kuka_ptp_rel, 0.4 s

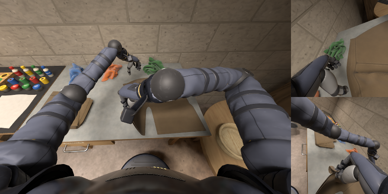R joints 81 21 -71 136 59 -82 64, 328 70 1028, -1 14 -99, 64 76 10, 0, tips 13 37 125, 21 51 126, 3 52 126, -13 47 121, -28 49 109. L joints 67 16 -48 60 60 -71 -17, 702 81 918, 0 3 -100, -69 72 2, 67, tips 15 -5 124, 22 -87 126, 3 -87 126, -13 -88 122, -27 -84 111. Torso joints 660. Base. Head 0 53. Camera 125 0 1363, 61 0 -80, 0 -100 0

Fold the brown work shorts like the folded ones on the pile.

R: PTP_REL {A1 -0.57, A2 0.04, A3 -0.56, A4 -0.58, A5 -0.81, A6 0.55, A7 -0.59}
L: PTP_REL {A1 -3.11, A2 2.74, A3 2.19, A4 0.46, A5 6.67, A6 -0.47, A7 -12.03}
L: GRIP(65.9)
L: SET_index({index_x 0.6, index_y 3.3, index_z -0.7})
L: SET_little({little_x -0.5, little_y -2.1, little_z -0.5})
